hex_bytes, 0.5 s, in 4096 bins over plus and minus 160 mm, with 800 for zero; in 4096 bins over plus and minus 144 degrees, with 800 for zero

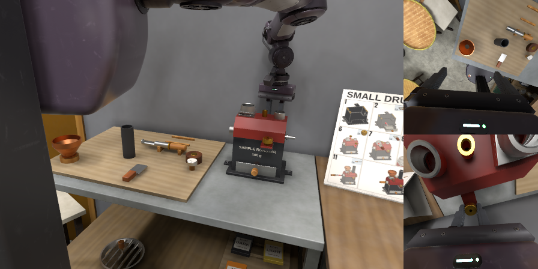R 251 291 911, 0 100 0, -87 0 48, 26. L -412 88 827, 0 100 0, 100 0 -6, 110. Base. Camera 439, 1 36 93, 100 -2 0

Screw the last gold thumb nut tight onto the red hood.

8077FA7F37F980094CA097F87FE7FD8008008000007FF7FF7FF
